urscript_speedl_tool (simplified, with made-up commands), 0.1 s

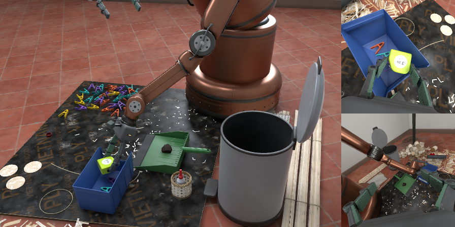R -217 454 1460, 48 54 -69, -82 -1 -58, 138. L -288 943 1071, -46 84 -29, -45 6 89, 73. Camera 1055, -2 56 83, 100 4 0

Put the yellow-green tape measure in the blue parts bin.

right: speedl(in_tool([0.000, 0.000, 0.000, 0.00, 0.00, 0.00]), a=5)
right: rq_move(0)
left: speedl(in_tool([0.000, 0.000, 0.000, 0.00, 0.00, 0.00]), a=5)
left: rq_move(139)
